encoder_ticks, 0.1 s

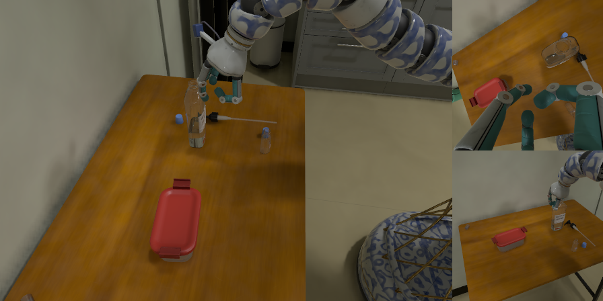R joints -72 25 35 11 15 -34 157, 894 111 231, 44 6 -89, -72 -56 -40, 9, tips 0 0 147, 16 9 109, -16 9 108. Torso joints 437. Camera 746 737 695, 11 -70 -71, -99 -16 0
1228,2335,2451,2178,2220,1657,3832,9,0,0,147,16,9,109,-16,9,108,437

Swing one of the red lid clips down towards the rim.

1264,2312,2431,2183,2350,1686,3893,9,0,0,147,16,9,109,-17,10,109,436
